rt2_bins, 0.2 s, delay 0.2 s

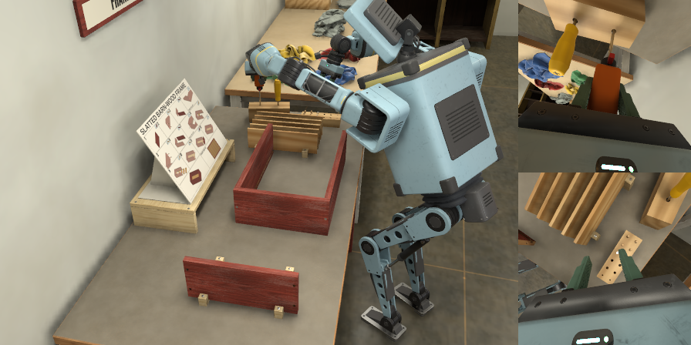R 539 -11 183, 7 41 -91, 99 -16 0, 50. L 792 135 206, 48 -45 -76, 68 73 0, 42. Base. Camera -873 1524 1117, 65 -53 -55, -65 -76 -3

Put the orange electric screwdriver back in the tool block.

0 128 128 128 128 128 128 139 128 127 119 128 128 128 181 128 128 128
